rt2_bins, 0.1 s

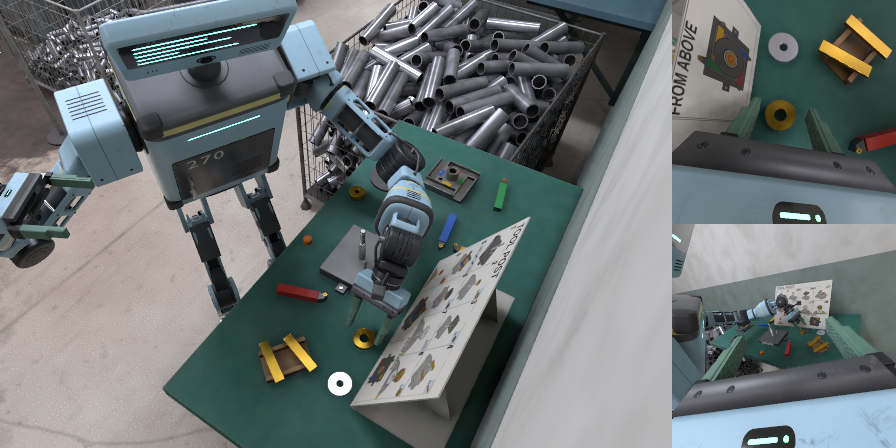R 290 -331 354, 52 85 -7, 85 -53 1, 110. L 626 88 46, 23 -53 -82, -91 -41 0, 63. Base. Camera 1042 -206 1003, -56 31 -76, 49 87 -1

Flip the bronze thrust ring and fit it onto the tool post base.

0 128 128 128 128 128 128 0 128 128 122 128 128 128 108 128 128 128
